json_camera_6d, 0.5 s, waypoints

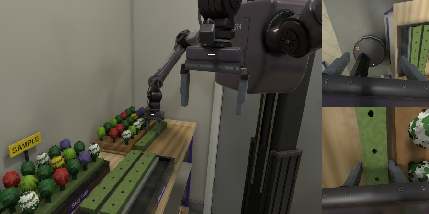R -43 141 1319, -5 98 20, -94 -11 31, 56. L 108 -6 496, -2 96 27, -88 -15 46, 110. Base. Camera 546, 2 -96 -28
{"right": {"position": [-0.043, 0.141, 1.319], "rotation": [-0.323, 0.177, -0.930, -0.945, -0.112, 0.307], "gripper": 0.056}, "left": {"position": [0.108, -0.006, 0.496], "rotation": [-0.480, 0.230, -0.846, -0.877, -0.151, 0.456], "gripper": 0.110}, "base": [0.000, 0.000, 0.000]}

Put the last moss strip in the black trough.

{"right": {"position": [-0.044, 0.142, 1.320], "rotation": [-0.309, 0.171, -0.935, -0.949, -0.112, 0.294], "gripper": 0.044}, "left": {"position": [0.108, -0.006, 0.496], "rotation": [-0.480, 0.232, -0.846, -0.877, -0.147, 0.457], "gripper": 0.110}, "base": [0.000, 0.000, 0.000]}
